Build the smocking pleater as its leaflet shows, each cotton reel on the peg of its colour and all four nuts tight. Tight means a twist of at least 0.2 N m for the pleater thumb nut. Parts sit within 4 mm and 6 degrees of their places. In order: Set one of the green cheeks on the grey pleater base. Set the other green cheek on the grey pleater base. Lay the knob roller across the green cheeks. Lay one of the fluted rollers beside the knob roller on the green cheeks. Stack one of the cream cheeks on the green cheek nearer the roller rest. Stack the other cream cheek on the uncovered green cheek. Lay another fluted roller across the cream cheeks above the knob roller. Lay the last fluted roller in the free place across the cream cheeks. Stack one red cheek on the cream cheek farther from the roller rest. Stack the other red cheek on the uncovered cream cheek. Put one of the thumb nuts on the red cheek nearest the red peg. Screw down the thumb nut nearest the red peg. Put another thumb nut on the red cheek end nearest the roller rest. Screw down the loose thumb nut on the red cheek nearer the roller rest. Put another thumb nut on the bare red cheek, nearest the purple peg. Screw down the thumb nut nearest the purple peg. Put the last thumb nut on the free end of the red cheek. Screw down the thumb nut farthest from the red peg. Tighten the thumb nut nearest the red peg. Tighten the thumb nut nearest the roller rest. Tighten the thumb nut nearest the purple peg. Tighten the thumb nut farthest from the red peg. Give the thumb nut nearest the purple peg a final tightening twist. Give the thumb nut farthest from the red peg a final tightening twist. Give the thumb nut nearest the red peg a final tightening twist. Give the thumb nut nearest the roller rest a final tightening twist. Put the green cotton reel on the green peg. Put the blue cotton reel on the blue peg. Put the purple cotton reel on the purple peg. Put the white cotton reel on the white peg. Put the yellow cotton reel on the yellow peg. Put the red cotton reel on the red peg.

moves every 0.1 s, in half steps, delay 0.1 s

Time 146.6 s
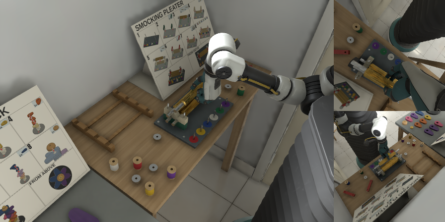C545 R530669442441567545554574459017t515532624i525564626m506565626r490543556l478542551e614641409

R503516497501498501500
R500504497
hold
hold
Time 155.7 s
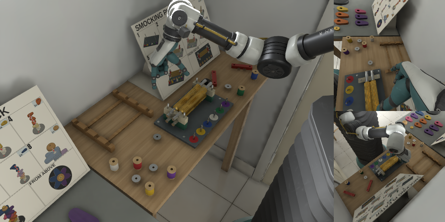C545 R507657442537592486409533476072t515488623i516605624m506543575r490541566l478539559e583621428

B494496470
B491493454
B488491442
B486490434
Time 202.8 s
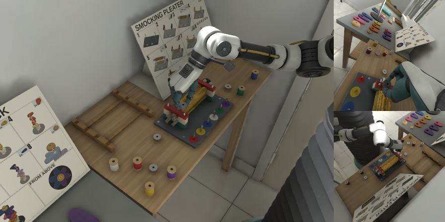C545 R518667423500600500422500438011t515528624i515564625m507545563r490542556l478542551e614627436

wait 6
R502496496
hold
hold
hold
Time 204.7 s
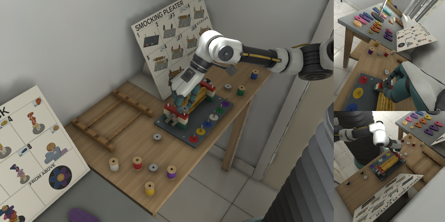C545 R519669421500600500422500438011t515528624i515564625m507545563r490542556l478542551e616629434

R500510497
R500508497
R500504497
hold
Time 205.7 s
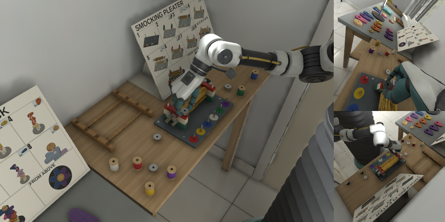C545 R520671421500600500422500438016t513524624i516567625m507545565r490541558l478541553e616630432

Rt486507500i513494500m500500502l501500501
Rt491508500i509492500r500500501l500500501
Rt499510500i501491499m500500502r500500501l500500501
Rt508513499i494487497r500500501l500500501
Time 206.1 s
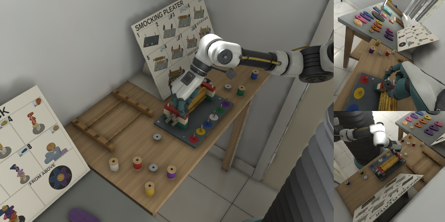C545 R520671421500600500422500438007t499531624i531560625m507545567r490541560l478540554e616630432

Rt512514498i492485495r500500501
Rt513509499i494489496
Rt513508499i494489496
Rt513509498i493489495r500500501l501500501
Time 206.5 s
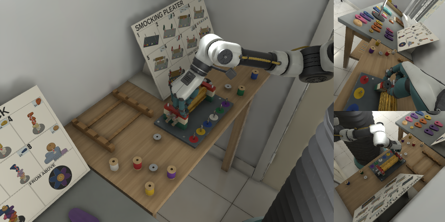C545 R519671421500600500422500438003t502533624i528558625m507545569r490541561l478540555e616630432

R502498499t513510497m500500501
Rt513512496i494488494
Ri494487495
Rt512514495
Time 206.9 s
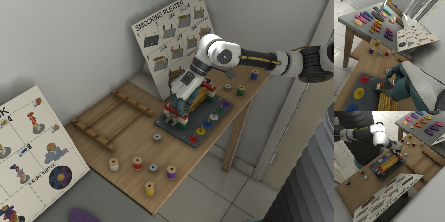C545 R519671421500600500422500438009t507530624i523561626m507545569r490541562l479540556e616630432

Rt511515495i496486495
Rt509516495
Rt502499500i497501500
Rt500496500i498504500
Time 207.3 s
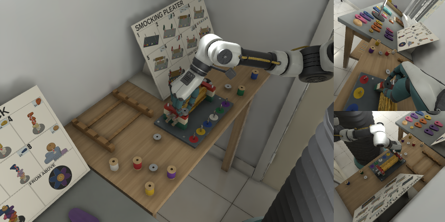C545 R519671421500600500422500438012t514528624i516563626m507545569r490541562l479540556e616630432

Ri500504500
Rt495498499i504502499
Rt490501500i510499500
Rt486505500i513495500
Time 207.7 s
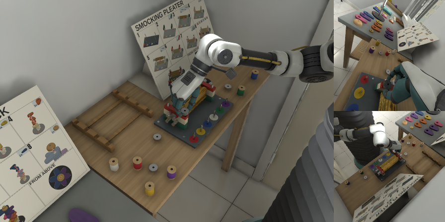C545 R520671421500600500422500438017t511524624i518567625m507545570r490541562l479540556e616630432

Rt488508500i512493500
Rt496509500i505492499
Rt505512499i497489497
Rt511514498i492485495
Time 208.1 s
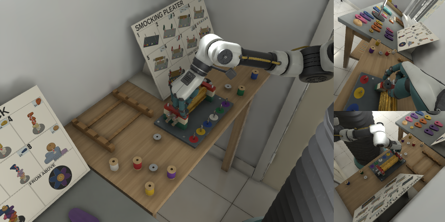C545 R520671421500600500422500438005t499532624i531559625m507545570r490541562l479540556e616630432

Rt513509499i492488496
hold
Rt513509499
Rt512510498i494488495
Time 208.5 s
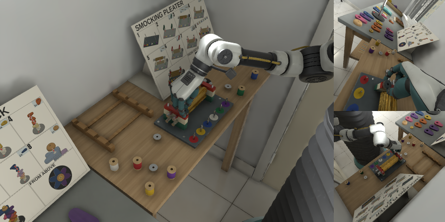C545 R519671421500600500422500438005t504532625i527559626m507545570r490541562l479540556e616630432

Rt512511497i494488495
Rt512513496i493487494
Rt512514495
Rt511515495i496486494
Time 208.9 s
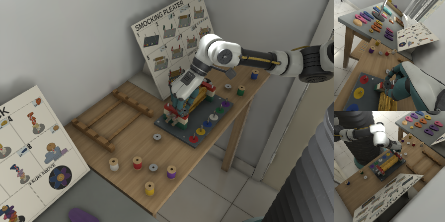C545 R519671421500600500422500438010t509529625i521562626m507545570r490541562l479540556e616630432

Ri498485495
Rt502500499i497500499
Rt500497500i498503500
Rt500496500i500504500
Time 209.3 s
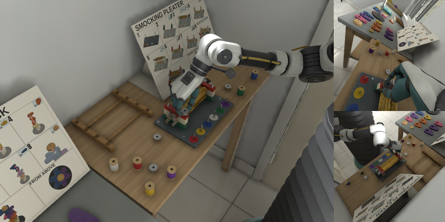C545 R519672421500600500422500438013t514527624i515564625m507545570r490541562l479540556e616630432

Rt498497500i503503500
Rt492500500i508500500
Rt486504500i512496500
Rt486507500i513493500
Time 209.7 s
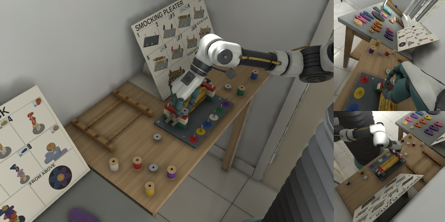C545 R520671421500600500422500438017t509524625i521567625m507545570r490541562l479540556e616630432

Rt492508499i507492499
Rt502511499i500490498
Rt510514498i494487496
Rt512514498i492485495
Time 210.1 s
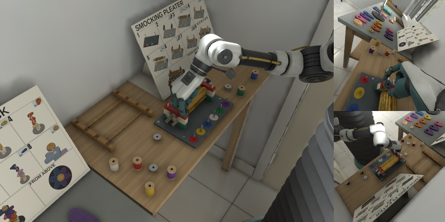C545 R520671421500600500422500438003t500534624i530558625m507545570r490541562l479540556e616630432

Rt513508499i493488496
Ri493489496
Rt513508498i493489495
Rt513510498i493488495
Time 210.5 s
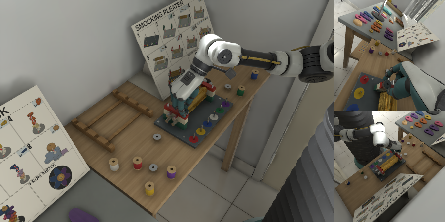C545 R519671421500600500422500438004t503533624i527559626m507545570r490541562l479540556e616630432

Rt513511497i493488495
Rt513513496
Rt512514495i495486494
Ri496485495
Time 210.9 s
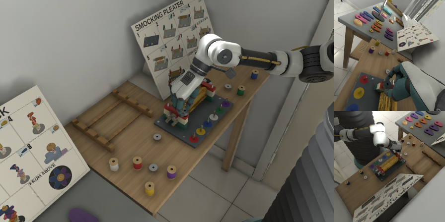C545 R519671421500600500422500438010t509529625i521562626m507545570r490541562l479540556e616630432

Rt509516495
Rt502499500i498501500
Rt500496500i500504500
Rt498496499i501504499
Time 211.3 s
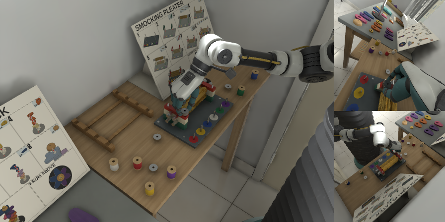C545 R519671421500600500422500438013t514527625i515565626m507545570r490541562l479540556e616630433

Rt494498499i506502499
Rt488502500i511498500
Rt486506500i514494500
Rt489508500i510492500
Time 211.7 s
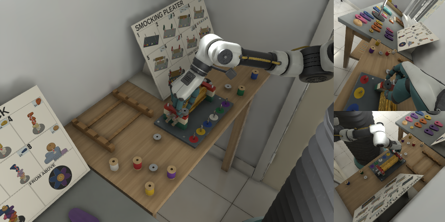C545 R520671421500600500422500438016t505525624i524566625m507545570r490541562l479540556e616630432

Rt498510500i503491499
Rt507512499i495488497
Rt512514498i492485495
Rt513508499i493488496
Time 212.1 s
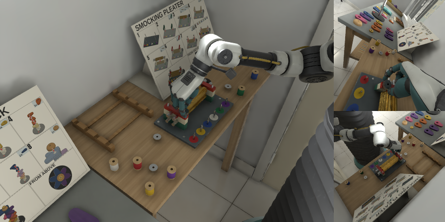C545 R520671421500600500422500438001t500535624i530557625m507545570r490541562l479540556e616630432

Ri493489496
Rt513508499
Rt512510498i493488495
Rt512512497i493488495
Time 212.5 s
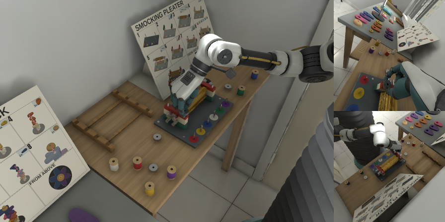C545 R519671421500600500422500438006t504532625i527559626m507545570r490541562l479540556e616630432

Rt513513496
Rt512514495i495486494
Rt511515495i496486494
hold
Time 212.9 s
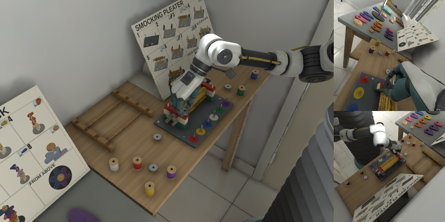C545 R519671421500600500422500438011t511528625i519563626m507545570r490541562l479540556e616630432

Rt502500499i497501499
Rt500497500i499503500
Rt500496500i500504500
Rt497497500i504502500
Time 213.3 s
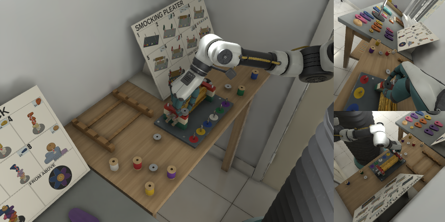C545 R520672421500600500422500438015t514526624i515566625m507545570r490541562l479540556e616630432

Rt491500500i509500500
Rt486505500i513495500
Rt486508500i512493500
Rt494509499i506492499
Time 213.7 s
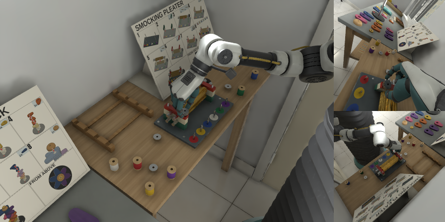C545 R520671421500600500422500438013t503526625i527564626m507545570r490541562l479540556e616630432

Rt503511499i498490498
Rt511514498i493486496
Rt511513498i492485495
Rt513508499i493489496
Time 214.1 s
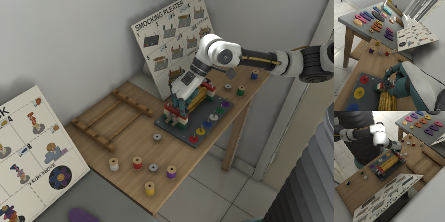C545 R520671421500600500422500438001t501535624i529558625m507545570r490541562l479540556e616630432

Rt513508499
Rt513509498i493489495
Rt513511497i494488495
Rt513512496i494487494
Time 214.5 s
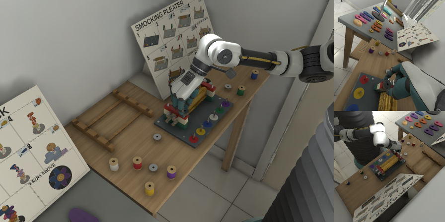C545 R519671421500600500422500438007t505531625i525560626m507545570r490541562l479540556e616630432

Ri494487494
Rt512515495
Ri497485495
hold
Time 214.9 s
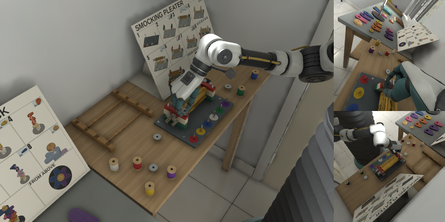C545 R519672421500600500422500438011t512528625i518563625m507545570r490541562l479540556e616630432

Rt501498500i498502500
Rt500495500i500504500
Rt498496500i501504500
Rt493498500i507501500
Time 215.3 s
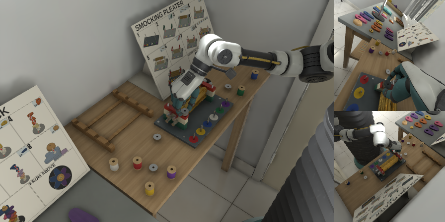C545 R520671421500600500422500438016t514525625i516566625m507545570r490541562l479540556e616630432

Rt487503500i511497500
Rt485507500i513493500
Rt491509499i509492499
Rt500510499i502491498
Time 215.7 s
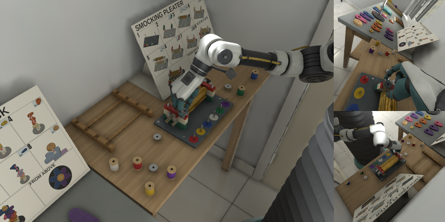C545 R520671421500600500422500438011t499528625i529563626m507545570r490541562l479540556e616630432

Rt509513499i495488497
Rt512514498i492485495
Rt513508499i493488496
Ri493489496
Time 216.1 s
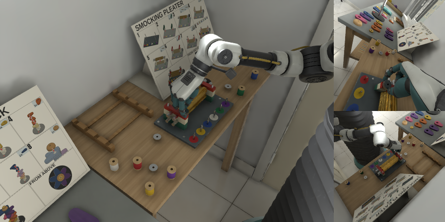C545 R520671421500600500422500438001t501535624i529557625m507545570r490541562l479540556e616630432

Rt513508498i493489495
Rt513510498i493488495
Rt512512497i493488495
Rt512513496
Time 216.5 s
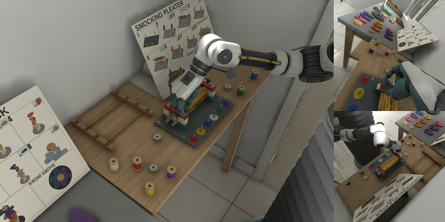C545 R519671421500600500422500438007t506530625i525560626m507545570r490541562l479540556e616630432

Rt512514495i495486494
Rt511515495i496486495
Rt510516495
Rt502499499i497501499
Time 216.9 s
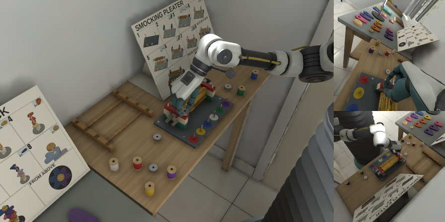C545 R519671421500600500422500438011t513528625i517563626m507545570r490541562l479540556e616630432

Rt500496499i499504499
Rt499496500i500504500
Rt495498500i504502500
Rt490501500i510499500
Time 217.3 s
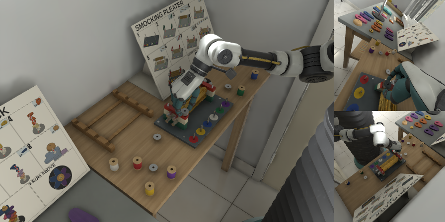C545 R520671421500600500422500438017t514524624i516567625m507545570r490541562l479540556e616630432

Rt486506500i513495500
Rt488508500i512493500
Rt496509500i505492499
Rt505512499i497488497
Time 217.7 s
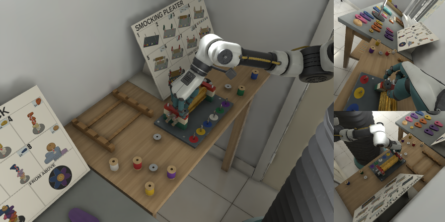C545 R520671421500600500422500438009t499530624i531562625m507545570r490541562l479540556e616630432

R500498497t511514499i492485496
Rt513509499i492488496
hold
Rt513509499
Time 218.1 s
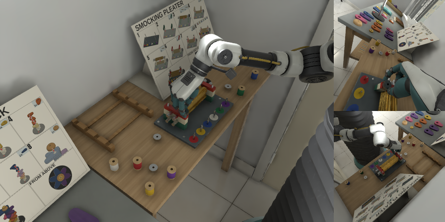C545 R520671421500600500422500438003t502533625i528558625m507545570r490541562l479540556e616630432

Rt512511497i494489495
Rt513512497i494488495
Rt513512496i494488495
R502498499t512514495i494487494
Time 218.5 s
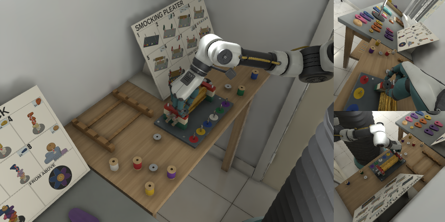C545 R519671421500600500422500438008t506530625i524561626m507545570r490541562l479540556e616630432

Rt511515495
Rt510516495i497485495
Rt503500500i498500500
Rt501497499i499503500
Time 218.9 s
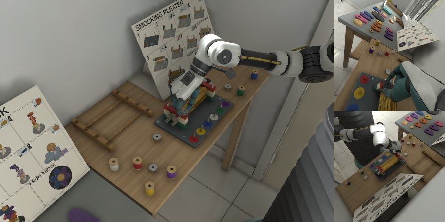C545 R519672421500600500422500438012t514528625i516563625m507545570r490541562l479540556e616630432

Rt500496500i500504500
Rt497497500i502503500
Rt492500500i508500500
Rt487504500i513496500
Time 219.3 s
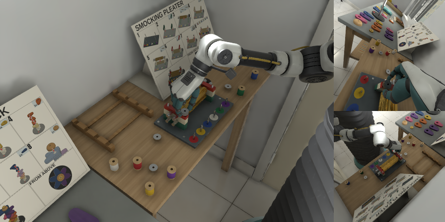C545 R520672421500600500422500438018t513524624i517567626m507545570r490541562l479540556e616630432

Rt486508500i513493500
Rt492508499i507492499
Rt501511499i499490498
Rt510513498i494487496
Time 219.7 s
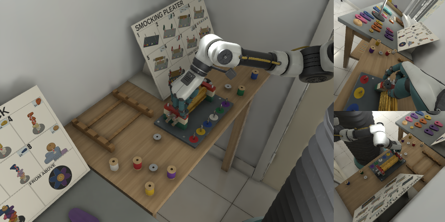C545 R520672421500600500422500438006t498532624i531560625m507545570r490541562l479540556e616630432

Rt512514498i492485495
Rt513508499i493488496
Ri493489496
Rt513509498
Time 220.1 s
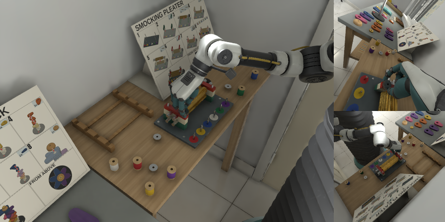C545 R520672421500600500422500438003t502534624i528558626m507545570r490541562l479540556e616630432

Rt512510498i493488495
Rt513512496
Rt513513496i494487494
Rt512515495i495486494
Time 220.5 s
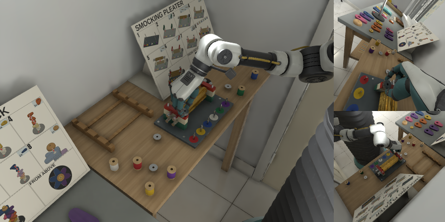C545 R519672421500600500422500438009t508529625i523562626m507545570r490541562l479540556e616630432

Ri496485494
Rt509516495i498485495
Rt501499500i498501500
Rt500496500i500504500
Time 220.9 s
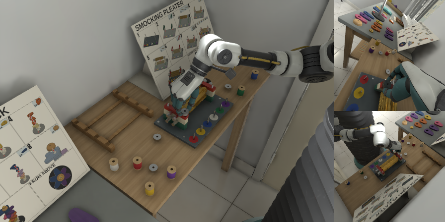C545 R519672421500600500422500438012t515528625i515563626m507545570r490541562l479540556e616630432

Rt498496500i501504500
Rt494498499i506502499
Rt488502500i511498500
Rt486506500i514494500
